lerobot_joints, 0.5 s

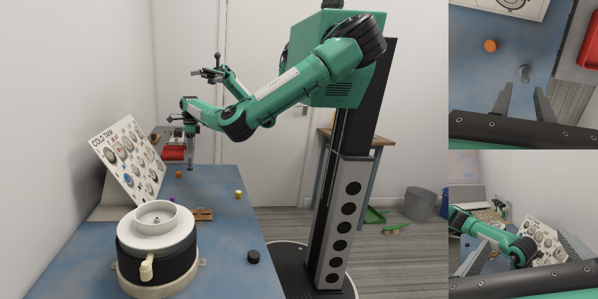R joints 8 27 12 124 -84 69 -52, 514 -224 432, 44 89 -8, 88 -42 21, 110. L joints 51 -3 -69 68 -134 93 66, 569 -118 108, 0 0 -100, 5 -100 0, 35. Torso joints 814. Base. Camera 466 941 471, -5 -95 -32, -100 4 4
{"right_j1.pos": 8.3, "right_j2.pos": 27.4, "right_j3.pos": 12.0, "right_j4.pos": 124.3, "right_j5.pos": -83.9, "right_j6.pos": 69.1, "right_j7.pos": -51.7, "right_grip.pos": 100, "left_j1.pos": 51.5, "left_j2.pos": -3.5, "left_j3.pos": -69.5, "left_j4.pos": 68.2, "left_j5.pos": -134.0, "left_j6.pos": 93.3, "left_j7.pos": 66.2, "left_grip.pos": 32, "t1.pos": 814.0, "forward.pos": 0.0, "left.pos": 0.0, "turn_left.pos": 0.0}

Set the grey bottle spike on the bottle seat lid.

{"right_j1.pos": 8.3, "right_j2.pos": 27.4, "right_j3.pos": 12.0, "right_j4.pos": 124.3, "right_j5.pos": -83.9, "right_j6.pos": 69.1, "right_j7.pos": -51.7, "right_grip.pos": 100, "left_j1.pos": 49.5, "left_j2.pos": -5.4, "left_j3.pos": -71.6, "left_j4.pos": 60.6, "left_j5.pos": -135.4, "left_j6.pos": 86.8, "left_j7.pos": 63.6, "left_grip.pos": 32, "t1.pos": 814.0, "forward.pos": 0.1, "left.pos": 0.1, "turn_left.pos": 0.0}
